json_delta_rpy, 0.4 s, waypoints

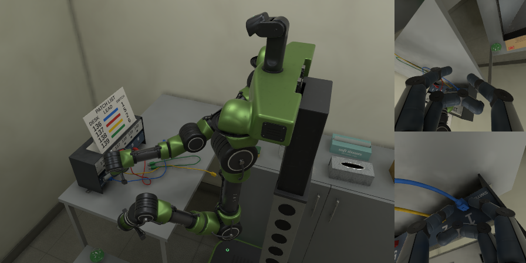R 690 142 965, 60 -5 -80, 40 88 25, 4, tips 0 -21 145, 12 23 146, -12 -22 97. L 431 344 1019, 35 -50 -79, 57 78 -24, 5, tips 0 21 146, 12 -23 146, -12 22 97. Base. Camera -89 918 1998, 31 -74 -60, -92 -39 0

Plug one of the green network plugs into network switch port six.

{"right": {"position": {"x": -82.4, "y": -80.9, "z": 92.8}, "rotation": {"roll": -1.5, "pitch": -8.0, "yaw": 18.0}, "grip": 0.03, "thumb": {"thumb_x": 0.0, "thumb_y": -0.2, "thumb_z": -0.4}, "index": {"index_x": 0.0, "index_y": -0.1, "index_z": 0.1}, "middle": {"middle_x": 0.0, "middle_y": 0.4, "middle_z": -0.2}}, "left": {"position": {"x": -0.3, "y": 0.0, "z": 0.1}, "thumb": {"thumb_x": 0.0, "thumb_y": -0.2, "thumb_z": 0.0}, "index": {"index_x": 0.0, "index_y": -0.4, "index_z": 0.1}, "middle": {"middle_x": 0.0, "middle_y": 0.0, "middle_z": 0.5}}, "base": {"forward": 0.2, "left": 0.0, "turn_left": 0.0}}
